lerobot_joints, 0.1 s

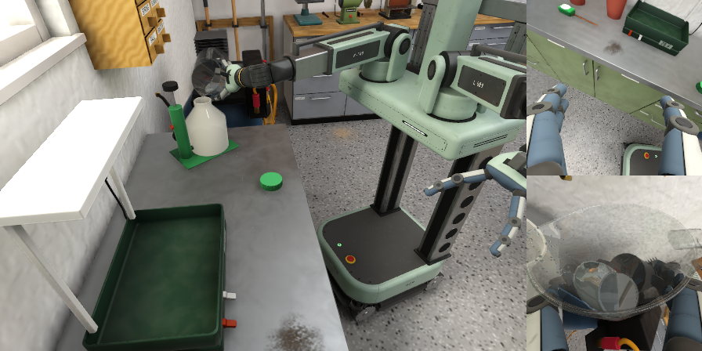R joints -9 89 109 -74 -75 117, 669 -300 1122, 40 -88 -28, -36 -43 83, 109, tips 0 -67 146, 12 60 147, -12 58 146. L joints 64 99 8 44 -80 33, 416 540 1102, 74 -4 -68, 7 -99 14, 126, tips 0 75 145, 12 -74 147, -12 -74 147. Torso joints 691. Camera 896 791 1537, -27 -74 -62, -93 37 -4
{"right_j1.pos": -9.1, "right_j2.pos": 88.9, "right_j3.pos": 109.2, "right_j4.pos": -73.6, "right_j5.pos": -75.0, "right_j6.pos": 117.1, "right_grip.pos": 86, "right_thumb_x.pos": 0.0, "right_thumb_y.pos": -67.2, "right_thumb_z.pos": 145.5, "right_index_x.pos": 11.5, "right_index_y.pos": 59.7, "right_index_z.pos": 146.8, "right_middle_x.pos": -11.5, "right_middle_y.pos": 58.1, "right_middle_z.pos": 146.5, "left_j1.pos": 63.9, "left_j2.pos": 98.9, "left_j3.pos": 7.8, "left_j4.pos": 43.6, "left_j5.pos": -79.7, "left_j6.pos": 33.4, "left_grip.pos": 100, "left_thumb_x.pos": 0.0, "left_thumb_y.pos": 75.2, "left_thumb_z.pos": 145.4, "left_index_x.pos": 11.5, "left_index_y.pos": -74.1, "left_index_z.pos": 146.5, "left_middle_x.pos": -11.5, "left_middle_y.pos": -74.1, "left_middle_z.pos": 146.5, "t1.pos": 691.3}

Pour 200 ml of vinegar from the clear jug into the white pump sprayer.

{"right_j1.pos": -9.8, "right_j2.pos": 88.4, "right_j3.pos": 116.3, "right_j4.pos": -76.7, "right_j5.pos": -76.7, "right_j6.pos": 113.3, "right_grip.pos": 75, "right_thumb_x.pos": 0.0, "right_thumb_y.pos": -23.5, "right_thumb_z.pos": 145.5, "right_index_x.pos": 11.5, "right_index_y.pos": 27.8, "right_index_z.pos": 147.2, "right_middle_x.pos": -11.5, "right_middle_y.pos": 26.9, "right_middle_z.pos": 145.1, "left_j1.pos": 63.9, "left_j2.pos": 98.9, "left_j3.pos": 7.9, "left_j4.pos": 43.6, "left_j5.pos": -79.7, "left_j6.pos": 33.3, "left_grip.pos": 100, "left_thumb_x.pos": 0.0, "left_thumb_y.pos": 75.2, "left_thumb_z.pos": 145.4, "left_index_x.pos": 11.5, "left_index_y.pos": -74.1, "left_index_z.pos": 146.5, "left_middle_x.pos": -11.5, "left_middle_y.pos": -74.1, "left_middle_z.pos": 146.5, "t1.pos": 691.4}
